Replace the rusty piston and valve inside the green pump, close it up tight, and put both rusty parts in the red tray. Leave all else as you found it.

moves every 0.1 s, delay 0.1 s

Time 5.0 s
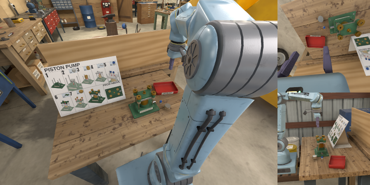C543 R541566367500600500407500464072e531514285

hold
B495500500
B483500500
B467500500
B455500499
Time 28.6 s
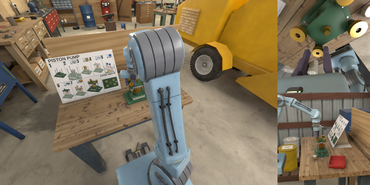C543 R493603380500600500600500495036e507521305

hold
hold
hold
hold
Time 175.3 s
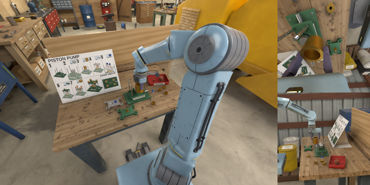C543 R504605376500600499537499407056e541521311

R492495517
R496499508
R499503502
R501503500
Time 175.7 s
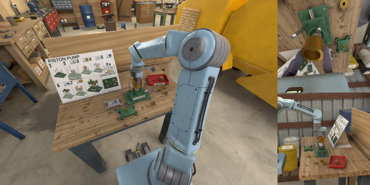C543 R500604385500600499537499407056e542526320

R500501500
hold
R500499500
hold
R500499500501500501500
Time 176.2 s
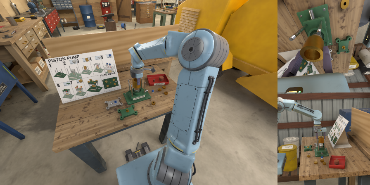C543 R500605385500600499536499407056e542526321

hold
hold
hold
R501505499
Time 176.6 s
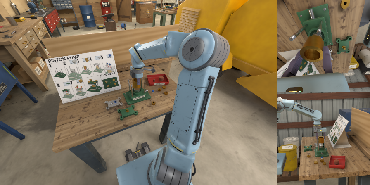C543 R500605385500600500536500407056e543526321

R501511499
R501512500
R500510500
R500508499
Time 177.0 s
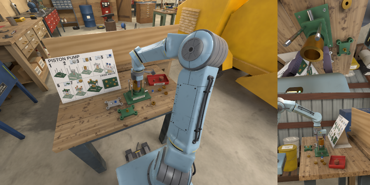C543 R500610385500600500536500407056e543527322

R500506500
R500502500
hold
hold
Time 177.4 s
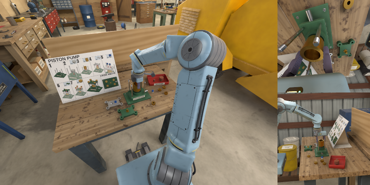C543 R500613384500600500536500407056e543527323

R500504500
R500510500
R500511500
R500507500
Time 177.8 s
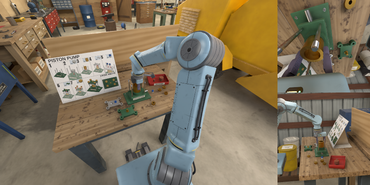C543 R500616384500600500537500407056e543528325

R500503500
hold
hold
R500502500500500500514
hold
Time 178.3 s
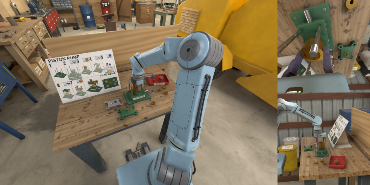C543 R500617385500600500537500407056e543529326

R500501500
hold
R501496499
R501490498
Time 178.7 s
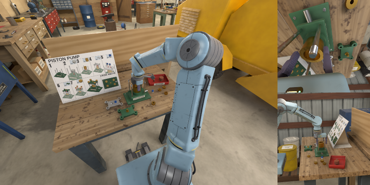C543 R500617384500600500537500407070e543529326

R501478498
R501464499
R497457497
R491460495
